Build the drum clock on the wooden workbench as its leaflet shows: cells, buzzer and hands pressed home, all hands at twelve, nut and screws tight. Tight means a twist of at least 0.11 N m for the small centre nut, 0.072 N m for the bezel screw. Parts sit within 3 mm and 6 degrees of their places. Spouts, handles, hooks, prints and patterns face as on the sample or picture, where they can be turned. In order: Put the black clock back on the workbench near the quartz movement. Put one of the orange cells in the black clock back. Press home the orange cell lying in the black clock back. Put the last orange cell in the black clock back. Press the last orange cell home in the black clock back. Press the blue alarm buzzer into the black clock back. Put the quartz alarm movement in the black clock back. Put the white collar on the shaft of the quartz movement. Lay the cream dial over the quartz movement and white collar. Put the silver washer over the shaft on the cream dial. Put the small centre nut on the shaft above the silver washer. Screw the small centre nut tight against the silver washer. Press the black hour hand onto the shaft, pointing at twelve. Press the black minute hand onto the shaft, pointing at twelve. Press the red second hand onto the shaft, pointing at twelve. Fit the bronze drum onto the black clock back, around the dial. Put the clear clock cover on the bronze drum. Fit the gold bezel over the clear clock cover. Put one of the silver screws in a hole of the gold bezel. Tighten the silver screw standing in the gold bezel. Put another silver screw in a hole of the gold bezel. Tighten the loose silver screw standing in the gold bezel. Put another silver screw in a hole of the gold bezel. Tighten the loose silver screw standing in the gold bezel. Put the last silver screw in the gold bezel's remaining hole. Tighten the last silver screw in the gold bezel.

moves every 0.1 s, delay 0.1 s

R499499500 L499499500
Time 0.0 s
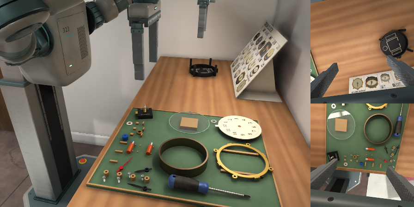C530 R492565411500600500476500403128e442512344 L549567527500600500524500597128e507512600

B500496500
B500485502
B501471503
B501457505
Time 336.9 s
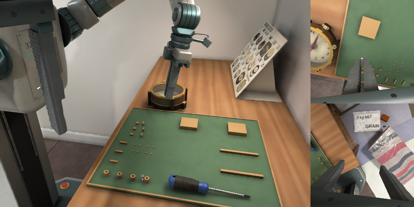C530 R459546302500600500426500433092e387517279 L510601443481598494525499403008e501498518

L531501572501476500500e488535576
L531500572501476500500e483532569
L529503569501477500500e482534563
L526505563500479500500e481530553
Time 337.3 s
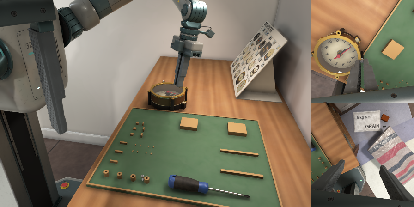C530 R459546302500600500426500433092e387517279 L521601466483598490550499413008e497509544

L521510550500483500500
L515514536500488500500
L508513521
L503509509
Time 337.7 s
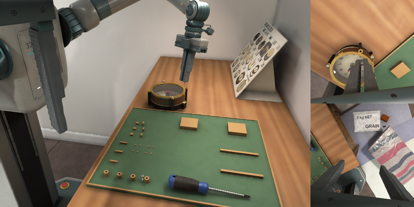C530 R459545302500600500426500433092e387517279 L527605482485598486565499424008e491517559

L500505503
L499503501
hold
hold
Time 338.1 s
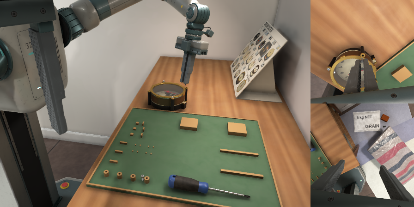C530 R459546302500600500426500433092e387517279 L528607483485598487566500425008e491519561

hold
hold
hold
L499500500
L499500499
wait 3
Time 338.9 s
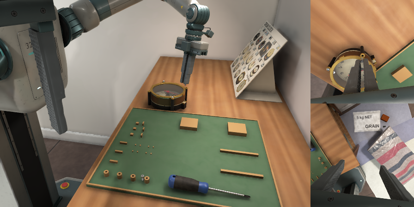C530 R459545302500600500426500433092e387517279 L528607483485598487566500425008e491519560

hold
L500500501
L501501501
L502503501501500500500
L502504501
L501505501
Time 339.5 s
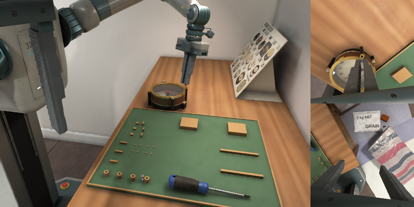C530 R459545302500600500426500433092e387517279 L528608483485598487566500425008e492519560

L500506501
L499506501
L499506500
L499506500
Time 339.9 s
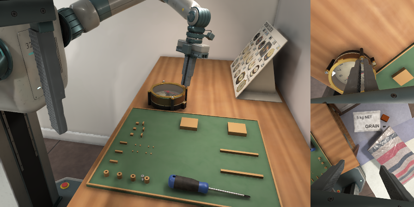C530 R459546302500600500426500433092e387517279 L529610483485598488566500425008e492520559

L499506500e503507500
L499505501e502507501
Le502507501
hold
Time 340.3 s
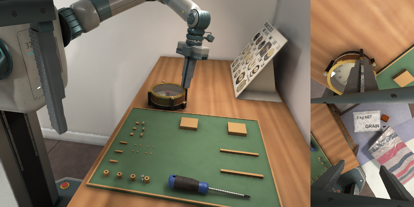C530 R459545302500600500426500433092e387517279 L529612483485598488566500425008e493521559

hold
hold
L499499501
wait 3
L499499501500500500510
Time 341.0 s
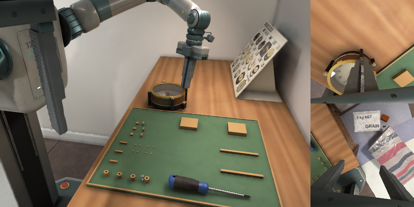C530 R459546302500600500426500433092e387517279 L529612483485598488566500425008e493522560

L499499501500500500505
hold
hold
hold
L500500501501500498500
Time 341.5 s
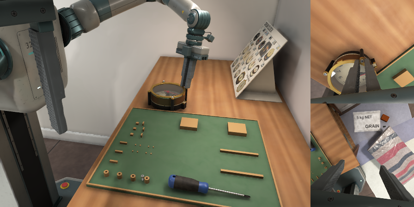C530 R459545302500600500426500433092e387517279 L529612483485598488566501425013e493522560

L501500501503500495500
L502500502506500492500
L503500503509500490500e503492492
L502500504509500490500
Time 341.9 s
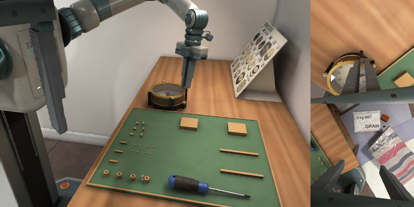C530 R459545302500600500426500433092e387517279 L529612484491599492566500425013e493521559

L502499503508500491500e504500495
hold
hold
hold
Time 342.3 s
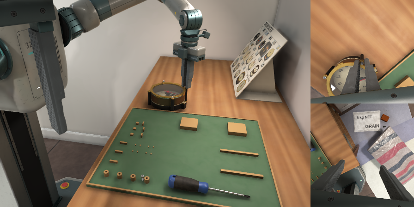C530 R459545302500600500426500433092e387517279 L530612484500600500566500425013e494520557

hold
hold
L499499501500497500500
L499499501500480500500
L499500501500460500500
